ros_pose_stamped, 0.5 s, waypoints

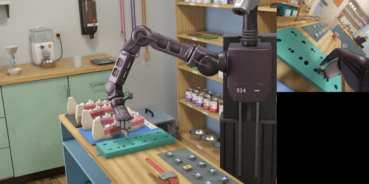R 195 -511 62, 0 0 -100, 77 64 0, 2, tips 13 28 105, 13 49 105, 6 37 58, -8 34 52, -18 33 47. Base. Camera 1787 19 712, -92 -27 -27, -27 96 -5
pose: {position: {x: 0.1945, y: -0.5111, z: 0.0623}, orientation: {x: 0.424, y: 0.906, z: -0.002, w: 0.002}}
gripper: {position: 0.0020}
thumb: {thumb_x: 0.0125, thumb_y: 0.0284, thumb_z: 0.1046}
index: {index_x: 0.0134, index_y: 0.0490, index_z: 0.1053}
middle: {middle_x: 0.0055, middle_y: 0.0369, middle_z: 0.0583}
ring: {ring_x: -0.0080, ring_y: 0.0336, ring_z: 0.0525}
little: {little_x: -0.0178, little_y: 0.0334, little_z: 0.0474}
base: {forward: 0.0000, left: 0.0000, turn_left: 0.000}

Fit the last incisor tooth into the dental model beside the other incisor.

pose: {position: {x: 0.1391, y: -0.5114, z: 0.1470}, orientation: {x: 0.597, y: 0.802, z: -0.001, w: 0.000}}
gripper: {position: 0.0000}
thumb: {thumb_x: 0.0127, thumb_y: 0.0335, thumb_z: 0.1032}
index: {index_x: 0.0142, index_y: 0.0439, index_z: 0.1036}
middle: {middle_x: 0.0055, middle_y: 0.0368, middle_z: 0.0577}
ring: {ring_x: -0.0081, ring_y: 0.0337, ring_z: 0.0522}
little: {little_x: -0.0178, little_y: 0.0334, little_z: 0.0464}
base: {forward: -0.0001, left: 0.0001, turn_left: 0.000}
